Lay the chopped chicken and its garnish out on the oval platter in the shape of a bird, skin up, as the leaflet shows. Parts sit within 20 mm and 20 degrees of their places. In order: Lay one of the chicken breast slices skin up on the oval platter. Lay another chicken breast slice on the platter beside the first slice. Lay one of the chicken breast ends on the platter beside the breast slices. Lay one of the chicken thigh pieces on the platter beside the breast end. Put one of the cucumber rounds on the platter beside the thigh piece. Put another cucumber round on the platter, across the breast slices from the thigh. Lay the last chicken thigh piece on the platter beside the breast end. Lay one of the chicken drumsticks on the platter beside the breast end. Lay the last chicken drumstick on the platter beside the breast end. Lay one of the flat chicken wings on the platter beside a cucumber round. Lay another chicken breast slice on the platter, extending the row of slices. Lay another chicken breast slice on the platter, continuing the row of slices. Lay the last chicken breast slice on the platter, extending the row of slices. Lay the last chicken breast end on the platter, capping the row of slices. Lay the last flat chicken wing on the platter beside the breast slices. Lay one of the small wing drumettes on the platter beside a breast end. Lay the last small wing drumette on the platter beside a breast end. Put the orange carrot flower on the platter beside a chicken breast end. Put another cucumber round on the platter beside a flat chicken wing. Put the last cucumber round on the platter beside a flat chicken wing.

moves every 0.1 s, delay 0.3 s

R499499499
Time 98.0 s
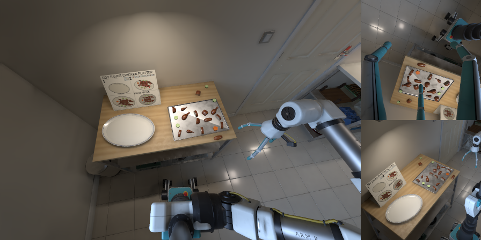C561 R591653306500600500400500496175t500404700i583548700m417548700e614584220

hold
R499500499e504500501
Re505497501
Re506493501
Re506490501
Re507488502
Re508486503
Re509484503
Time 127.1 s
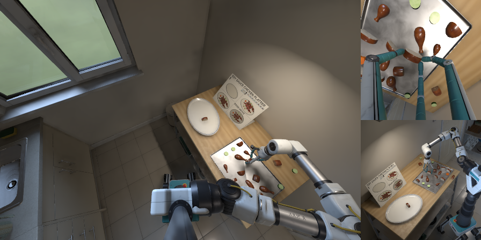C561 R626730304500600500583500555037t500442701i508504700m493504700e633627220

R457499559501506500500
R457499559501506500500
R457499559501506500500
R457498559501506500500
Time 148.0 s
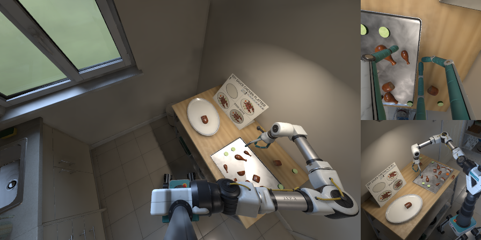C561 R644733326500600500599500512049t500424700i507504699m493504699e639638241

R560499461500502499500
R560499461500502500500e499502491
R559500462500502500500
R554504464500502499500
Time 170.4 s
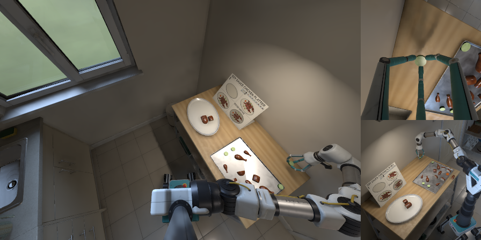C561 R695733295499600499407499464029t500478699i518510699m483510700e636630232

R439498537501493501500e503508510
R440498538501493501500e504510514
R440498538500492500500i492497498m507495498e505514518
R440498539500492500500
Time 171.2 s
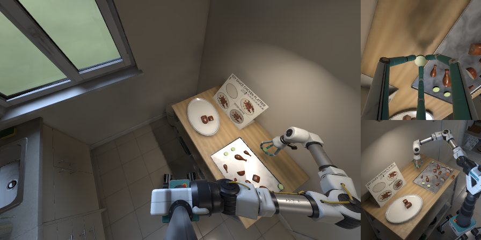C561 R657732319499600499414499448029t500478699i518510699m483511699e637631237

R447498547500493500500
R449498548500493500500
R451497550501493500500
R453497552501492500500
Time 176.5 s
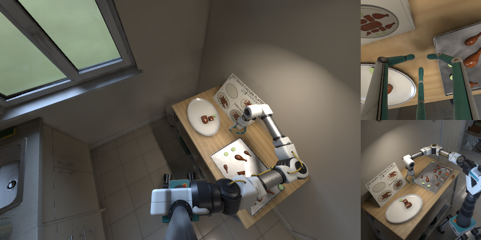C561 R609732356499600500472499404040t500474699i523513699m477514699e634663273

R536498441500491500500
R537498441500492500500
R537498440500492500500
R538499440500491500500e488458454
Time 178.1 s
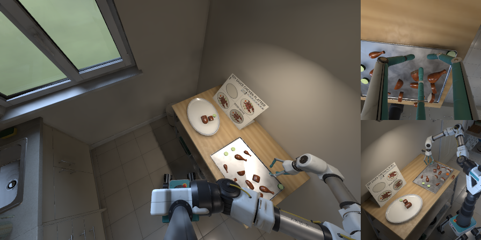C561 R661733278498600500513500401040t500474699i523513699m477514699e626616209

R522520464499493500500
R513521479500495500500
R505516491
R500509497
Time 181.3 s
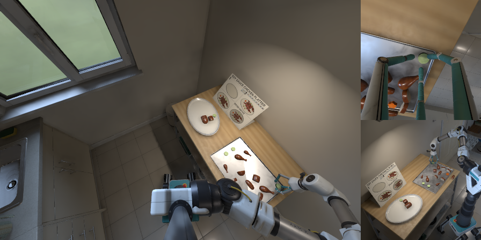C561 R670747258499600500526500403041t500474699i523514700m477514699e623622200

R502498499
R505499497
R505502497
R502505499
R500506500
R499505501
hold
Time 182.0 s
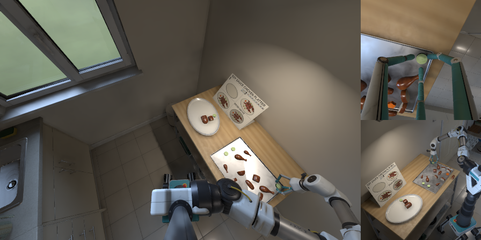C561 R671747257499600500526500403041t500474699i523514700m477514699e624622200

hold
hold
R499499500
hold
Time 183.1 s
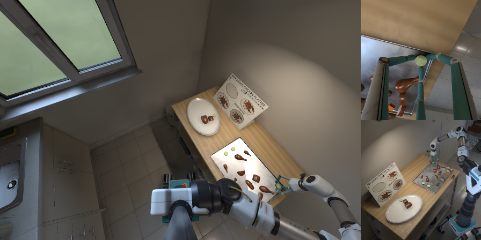C561 R672749257499600500526500403033t500477699i520512699m480512699e624623201

Rt500505499i492496498m503498499
hold
R498496500m504497498
R498490500i495496499m505497498
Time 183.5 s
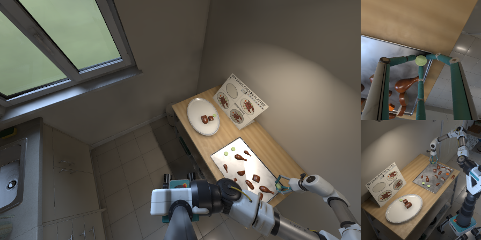C561 R672749257499600500526500403032t500478700i521511700m482511700e624623201

R499482500e498499496
R499474501e496496495
R499475501
R499483500
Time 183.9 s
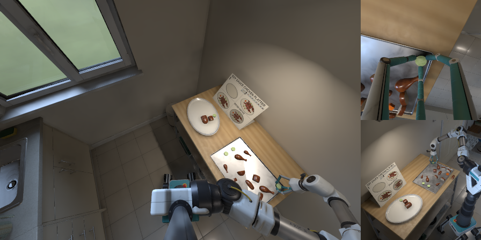C561 R671748257499600500526500403029t500479700i519511699m482510699e624623201

Rt500505499i494497498
hold
Ri493496498
Rm506497499
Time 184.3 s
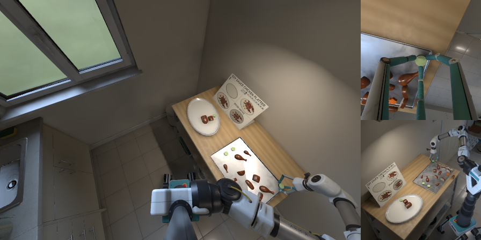C561 R672742257499600500526500403029t500479700i519511700m482510699e622620199

R498497501m506497498
R496488503500499500500
R491478508500498500500
R479474519500497500500t500505498
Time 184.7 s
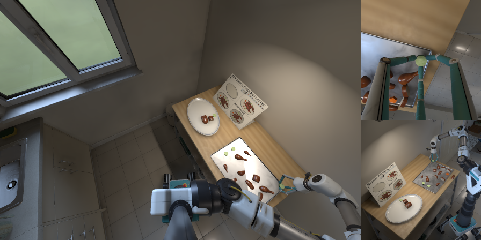C561 R672741257499600500526500403029t500479700i519511700m482510699e622620199

R467477531500496500500
R456485542500495500500
R451491547500495500500e509495519
R449496548500495500500e512499522
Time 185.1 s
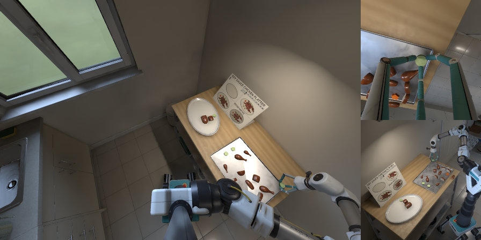C561 R669736259499600500527500404029t500479699i519511700m482510699e620617198

R448498548500495500500e514502525
R448498548500495500500e515503528
R448499549500495501500e517507531
R448499549500496501500e519512534
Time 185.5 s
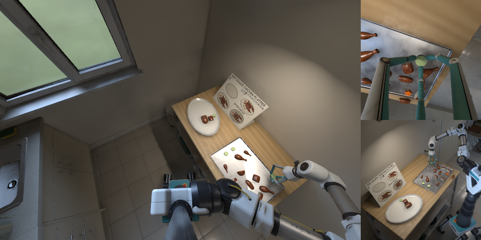C561 R654732274499600500533500406029t500479699i519511700m482510699e622614203

R448499549500496501500
R448499548501495500500
R448499548501495500500
R448499548501495500500i492495497m506497498
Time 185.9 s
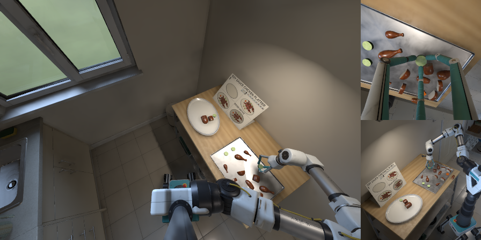C561 R637732290499600499538500407029t500479699i519511700m482510699e627614213

R448498548500495500500
R448498548500495500500
R448498548500496500500
R448499547500496500500
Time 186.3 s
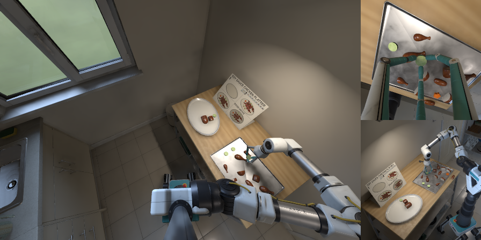C561 R623732304499600500542500409029t500479699i519511700m482510699e633621226

R448499548501495500500
R448499548501495500500
R448498548501495500500
R448498547500495500500
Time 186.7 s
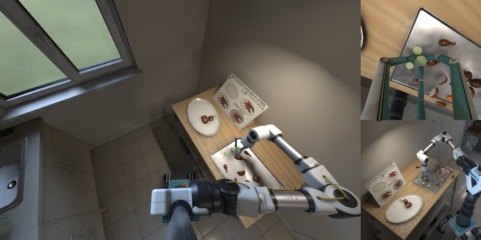C561 R603732322499600499548500412029t500479699i518511699m482510699e639636244

R448498547500495500500e479552565
R447498547500496500500
R447498547501495500500
R447498547501495499500
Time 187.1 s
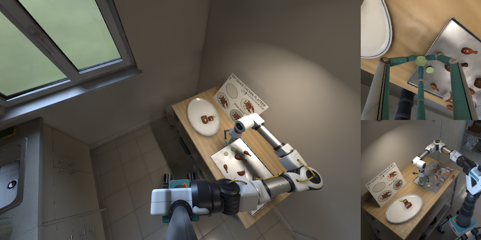C561 R586732338499600499553500415029t500479699i518511699m482510699e637658265

R448498547501495499500
R448498547501495500500
R448498547501495500500
R448498547501495500500
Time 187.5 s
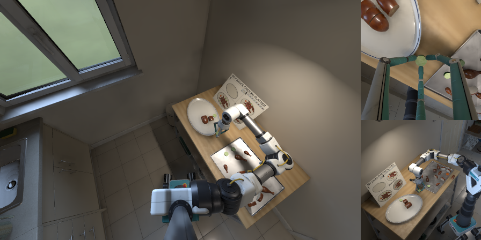C561 R569732354499600499558500418029t500479699i518511699m482510699e627672287

R448499547501495500500e454499549
R448499547501496500500e454491546
R449500546501496500500
R453504542501495500500
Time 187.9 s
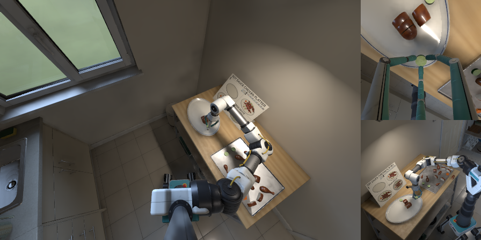C561 R552732370499600499562500422029t500479699i518511699m482510699e612678307

R459509537501495500500
R470516526501496500500
R481521516
R491526507
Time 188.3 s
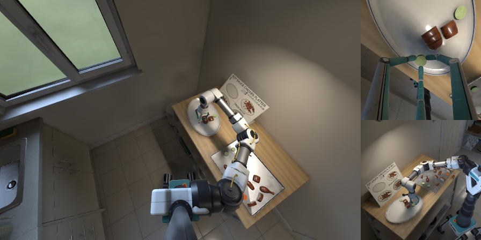C561 R536733386499600499566500425029t500479699i518511699m482510699e595676321

R497528502
R498526500
R499521499
R499513498
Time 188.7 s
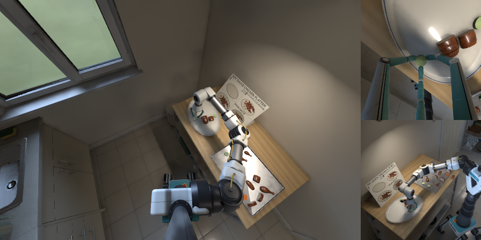C561 R529738393499600499569500427029t500479699i518511699m482510699e587677326

hold
Ri493495498m507496498
R499499499
hold
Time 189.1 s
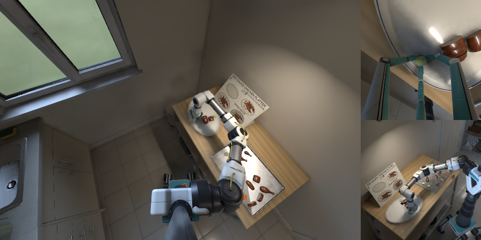C561 R528747393499600499569500427029t500479699i518511699m482510699e586681325

hold
hold
hold
R499499497
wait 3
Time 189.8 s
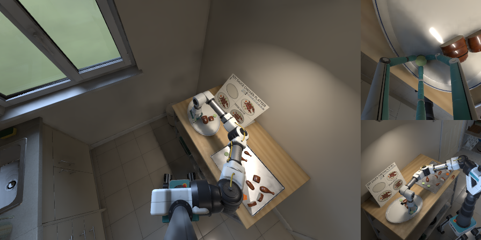C561 R528748393499600500569500427029t500479699i519511699m482510699e586681325

hold
Rt500502500i496498499m503498499
R499498499t500501500i500500501m500500501
Rt500499500i501500500m499501500
Rt500498500i501501500m499501500
Ri502501499m498501499
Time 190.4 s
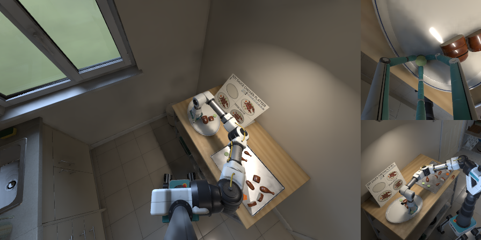C561 R528748393499600500569500427029t500479699i519511699m482510699e587681325

Rt500497500m497501500
Ri503501500m497502500
Rt500498500i502501500
Rt500498500m498501500
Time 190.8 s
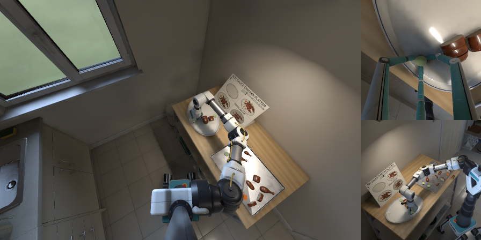C561 R528748393499600500569500427033t500477699i521512700m481511699e587681325

hold
R499493499
R499482499
R501468497
R505456495
R516455487
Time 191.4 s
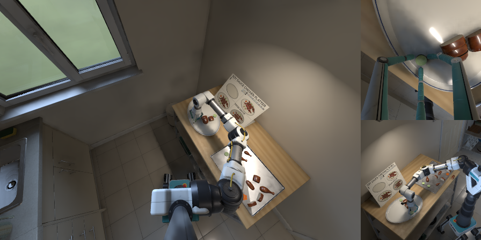C561 R528748393499600500569500427041t500473699i523513699m477513699e587681325

R530464476
R542476466
R549488461
R551495458
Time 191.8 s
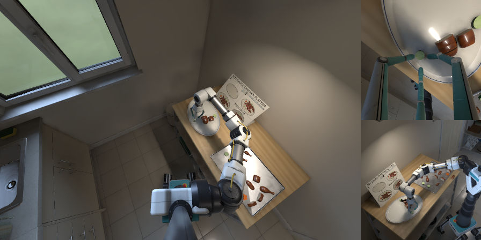C561 R530736391499600500569501427041t500473699i523513699m477513699e590676325

R551498458
R551498458
R551498458
R551499458
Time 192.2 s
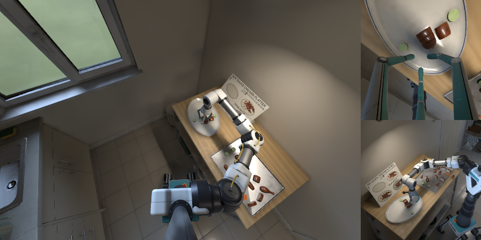C561 R545730380499600500569501427041t500473699i523513699m477513699e605674315

R551499458
R550499459
R547499461
R541498466
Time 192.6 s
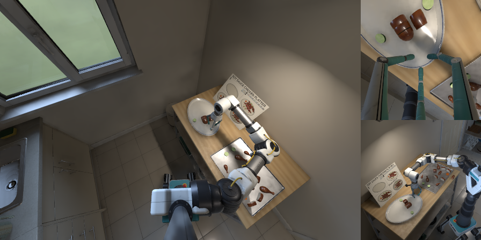C561 R563730366499600500569501427041t500473699i523513699m477513699e620672299

R533498473
R522498481
R512499489
hold
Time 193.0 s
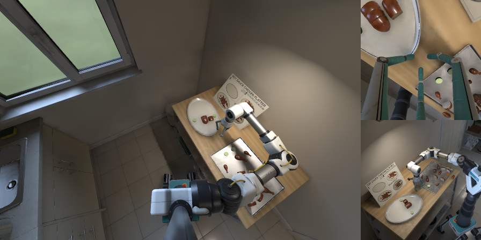C561 R579730354499600500569501427041t500473699i523513699m477513699e631666282

hold
hold
hold
B503504494
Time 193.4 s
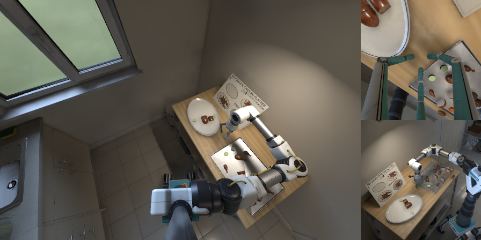C561 R585730349499600500569501427041t500473699i523513699m477513699e634662275

B509512483
B515521471
B521529460
B526536450
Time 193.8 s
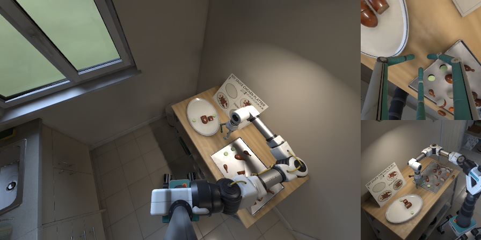C561 R584730349499600500569500427041t500473699i523513699m477513699e633662275

B531542441
B535546434
B539548428
B541550425
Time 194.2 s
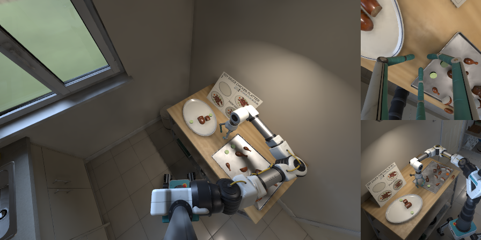C561 R582730349499600500569501427041t500473699i523513699m477513699e632663278

B541551423
B541552423
R500499499 B540550425
B538548430
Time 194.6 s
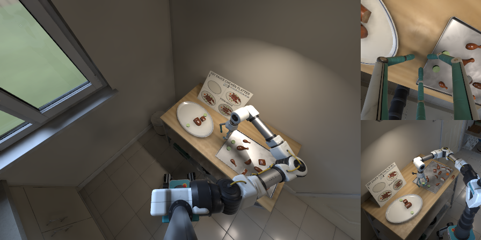C561 R584730349499600500569500427041t500473699i523513699m477513699e635662278

B534544436
B530539444
B525532453
B519525463
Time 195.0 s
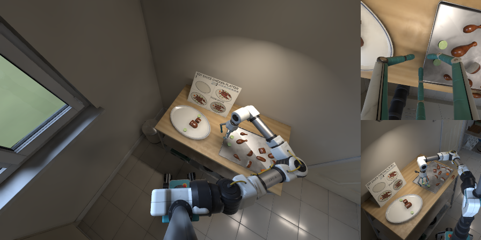C561 R585730349499600500569500427041t500473699i523513699m477513699e637662277

B513518475
B506510487
hold
hold
